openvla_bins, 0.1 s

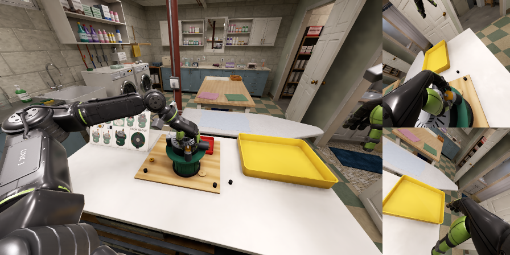R 470 21 360, 0 84 54, 50 -47 73, 96, tips 15 -12 123, 21 106 124, 4 106 125, -13 107 122, -28 104 102. L -12 80 509, -1 83 56, -100 4 -7, 16, tips 13 -30 124, 24 -62 125, 6 -60 124, -10 -43 55, -22 -42 51. Base. Camera 1423, 0 -84 -55

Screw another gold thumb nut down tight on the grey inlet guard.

128 128 128 128 128 128 255 128 128 128 128 128 128 128 128 128 128 128 128 128 128 128 128 128 128 128 161 149 2 129 127 128 128 128 128 128 127 129 128 128 128 128 128 128 128 128 128
